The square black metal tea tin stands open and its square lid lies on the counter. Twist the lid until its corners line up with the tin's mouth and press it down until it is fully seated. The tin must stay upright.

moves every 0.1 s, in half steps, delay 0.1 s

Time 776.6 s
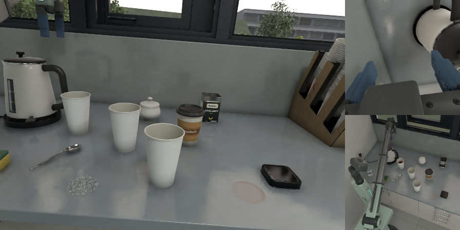C519 R385503465500600500497500400094e389455442

hold
R511502493
R527504485
R555506470
R576508457
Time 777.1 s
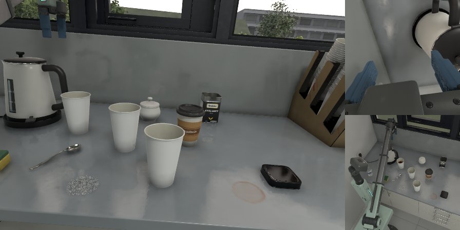C519 R389504463500600500497500400094e392455441

R596510446
R602512444
R606512443
R600512445
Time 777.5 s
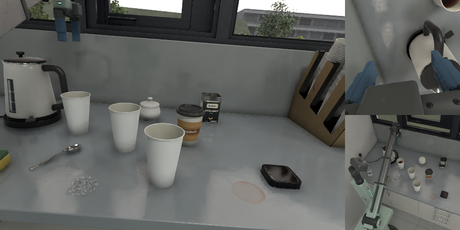C519 R408506453500600500497500400094e408457431

R605512442
R603512442
R602512444
R604512444
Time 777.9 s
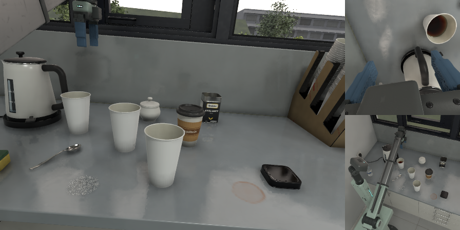C519 R429509441500600500497500400094e427460419

R603512442
R603510442
R603512442
R606514443
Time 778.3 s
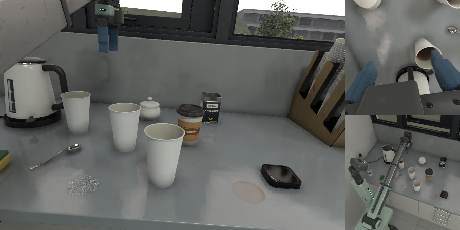C519 R451511430500600500497500400094e446463408

R605514442
R605514442
R600516445
R602516444
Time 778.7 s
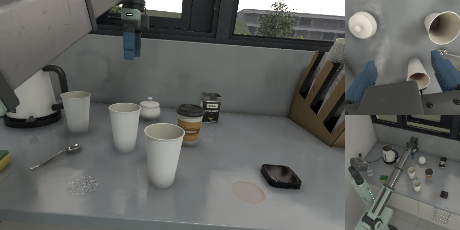C519 R472514418500600500497500400094e466466396

R604516444
R603518442
R604520444
R605520442
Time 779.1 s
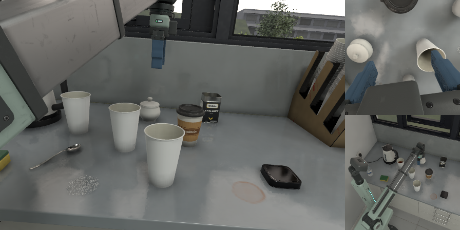C519 R493518406500600500497500400094e484469386

R602520444
R600522445
R604524444
R600526445
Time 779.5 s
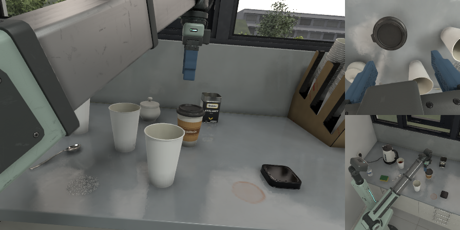C519 R515522395500600500497500400094e503473375

R602530444
R598532445
R600534445
R596536446
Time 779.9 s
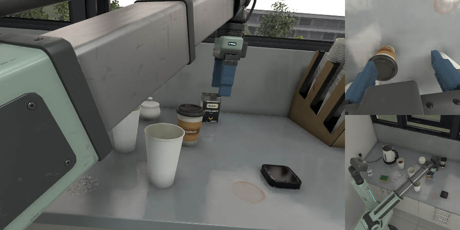C519 R536528383500600500497500400094e521479365

R598542445
R596546448
R591552451
R587560452
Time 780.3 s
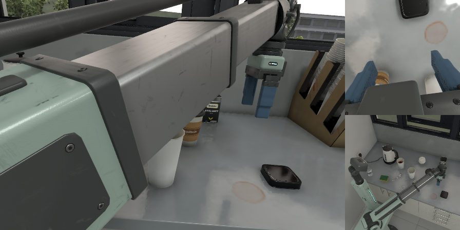C519 R556537373500600500497500400094e539486355

R580570456
R573580460
R558584467
R540584478
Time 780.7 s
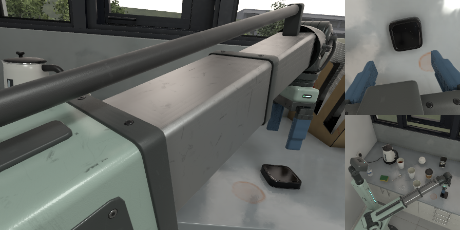C519 R572552364500600500497500400094e554498347

R522568489
R509550496
R503530497
hold
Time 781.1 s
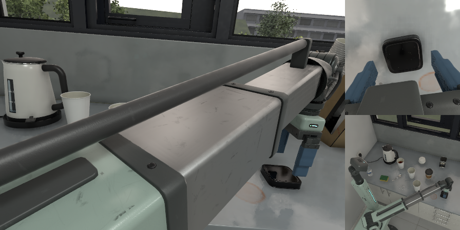C519 R576565362500600500497500400094e559511344

R500502500
hold
hold
R494508499
R488522501
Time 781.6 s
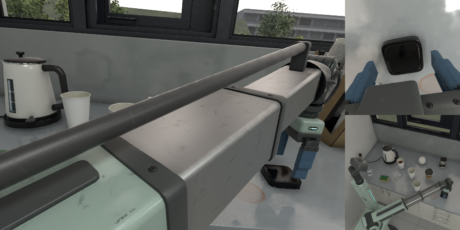C519 R576566362500600500497500400094e558513344

R486534501
R492540500
R498536499
R500528500
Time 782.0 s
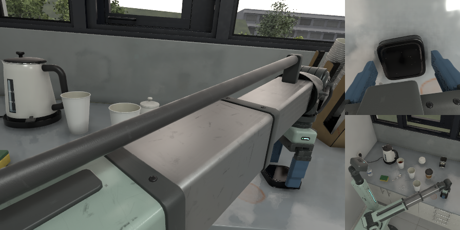C519 R574573361500600500497500400094e556518344

R500516502
hold
R500500500
R500500500500500500460
R500500500500500500460
R500500500500500500460
hold
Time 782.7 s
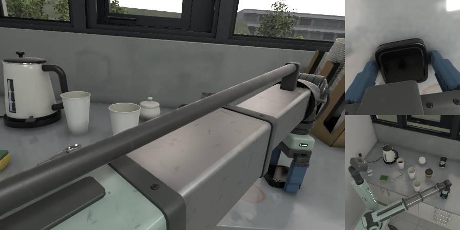C519 R574576362500600500497500400094e556521344

hold
R500500500500500500460
R500500500500500500490
R500500500500500500490
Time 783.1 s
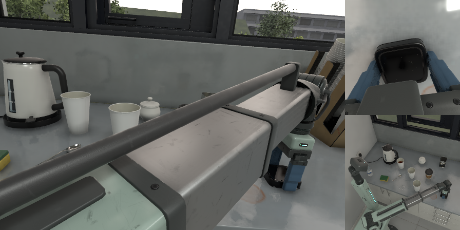C519 R574576362500600500497500400081e556521344

R500500500500500500490
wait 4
R500480500
R499458504
R495430514
R492410527
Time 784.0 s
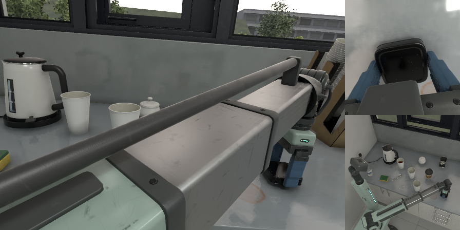C519 R574572362500600500497500400081e556518344

R488402544
R484408562500498500500
R480416579
R477428590500496500500
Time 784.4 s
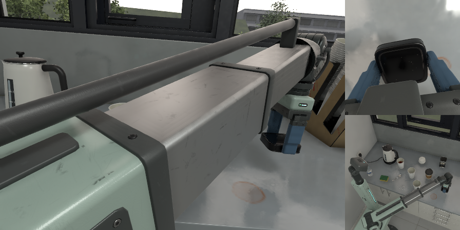C519 R572556368500600500497500400081e555501352

R474442597
R470452606500496500500
R471462608
R471468610500498502500
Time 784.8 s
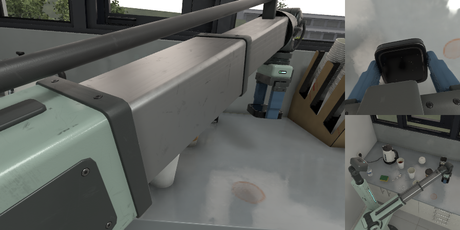C519 R566540390500600500500500400081e551489371

R471474610500496502500
R470480614
R470484612502496500500
R469488610
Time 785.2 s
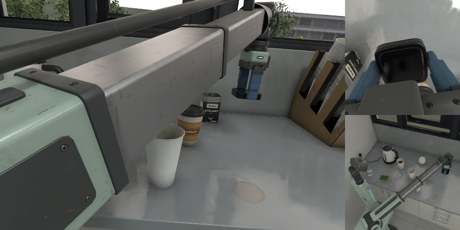C519 R560534413500600499502499400081e547484393

R468492613500496500500
R469494617
R468496615500496500500
R472498612
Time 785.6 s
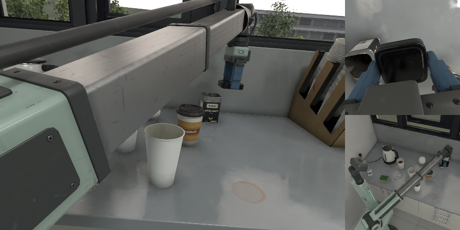C519 R553533436500600499504499400081e541482415

R473502599502498500500
R479502583502498500500
R484502560
R491502539
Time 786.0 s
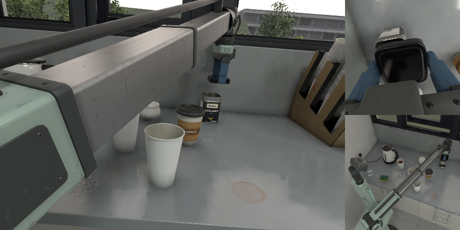C519 R547532457500600500506500400081e537481435

R493502520
hold
hold
hold
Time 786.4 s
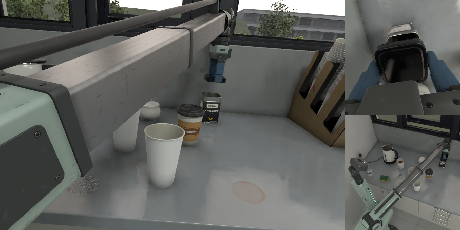C519 R546533462500600500506500400081e535481440

R497514497
R495530495
R493546496
R495552497
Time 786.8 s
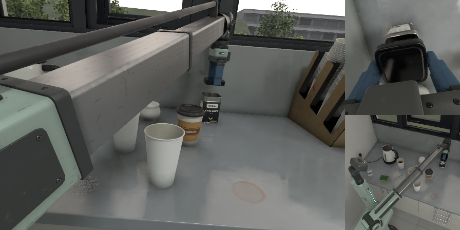C519 R545537461500600500506500400081e535484439

R498550499
R498540499
R500526500
R500516500
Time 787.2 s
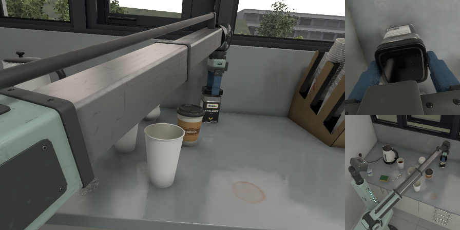C519 R544546461500600500506500400081e534493439

R500510500
R500510500
hold
hold
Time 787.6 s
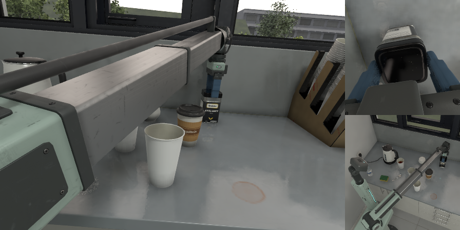C519 R545548461500600500506500400081e534495439

hold
R500510500
R500518500
R500520500
R500518500
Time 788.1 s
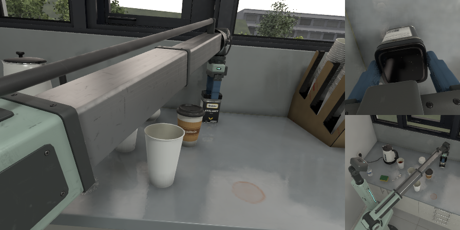C519 R545550461500600500506500400081e534497439

R500516500
R500520500
R500520500
hold
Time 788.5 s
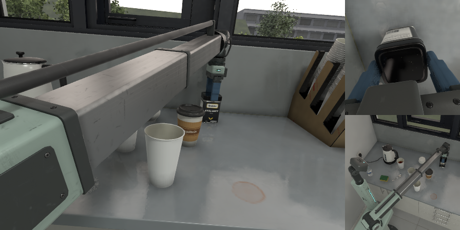C519 R545551461500600500506500400081e534498439

hold
R500510500
R500502500
R500496500
R500490500500500500500
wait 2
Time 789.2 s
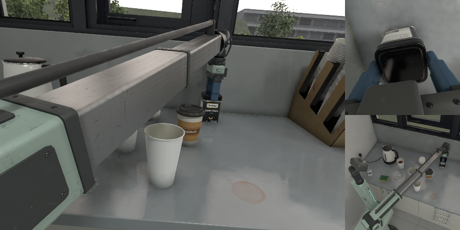C519 R545551461500600500506500400081e534498439

hold
R500502500
R500506500
R500508500
R500504500500500500514
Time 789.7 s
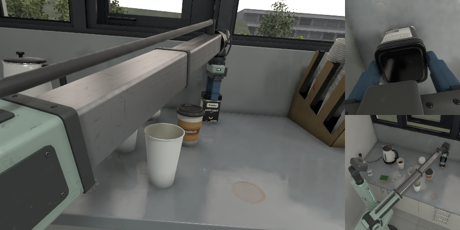C519 R545551461500600500506500400081e534498439

hold
hold
hold
hold
hold
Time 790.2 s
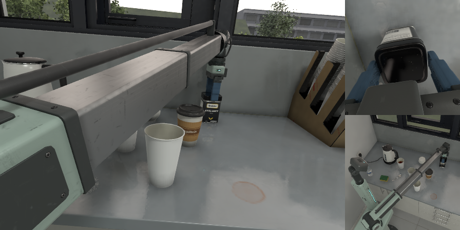C519 R545551461500600500506500400088e534498439

R500498500
R500488500
R500474500
R500456500
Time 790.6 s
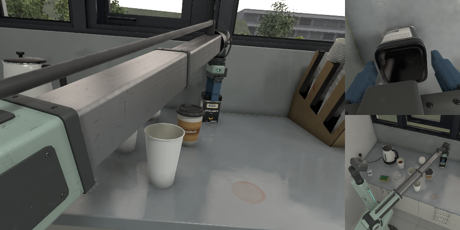C519 R545551461500600500506500400094e534498439

R500444500
R500438500
R500442500
R500454500
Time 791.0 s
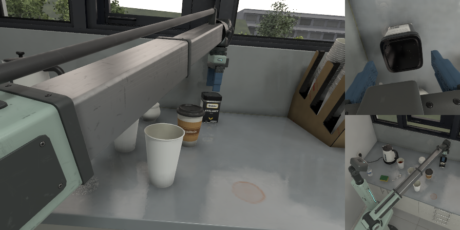C519 R545540461500600500506500400094e534488439

R500468500
R500482500
hold
hold
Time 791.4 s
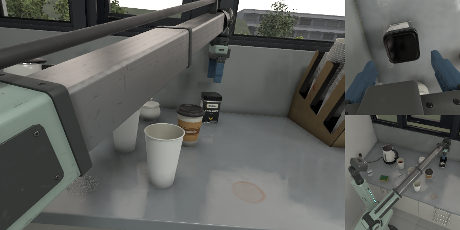C519 R545533461500600500506500400094e534481439

hold
hold
hold
hold
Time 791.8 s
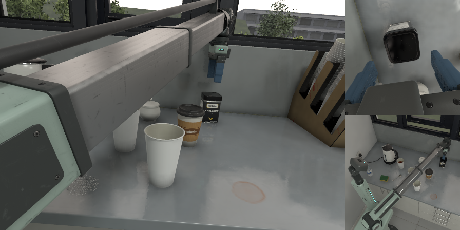C519 R545533461500600500506500400094e534481439

hold
hold
hold
hold
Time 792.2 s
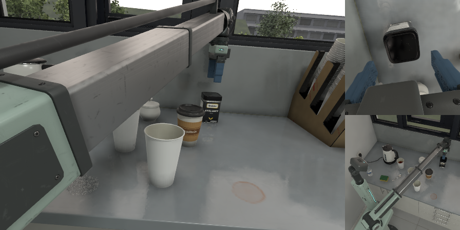C519 R545533461500600500506500400094e534481439

done
